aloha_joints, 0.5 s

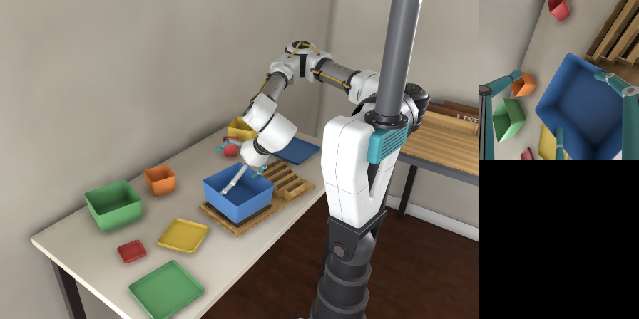R joints 97 13 -98 130 -126 101 116, 433 34 133, 65 -2 -76, -76 2 -65, 154, tips 0 -86 199, 71 43 200, -70 42 201. Torso joints 348. Base. Camera -340 767 844, 60 -60 -53, -70 -71 1
[1.694, 0.234, -1.705, 2.263, -2.206, 1.769, 2.028, 0.88, 0.000, -0.086, 0.199, 0.071, 0.043, 0.200, -0.070, 0.042, 0.201, 0.348, 0.000, 0.000, 0.000]

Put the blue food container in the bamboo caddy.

[1.663, 0.264, -1.718, 2.242, -2.212, 1.721, 2.003, 1.00, 0.000, -0.085, 0.199, 0.115, 0.051, 0.182, -0.114, 0.050, 0.183, 0.348, 0.000, 0.000, 0.000]
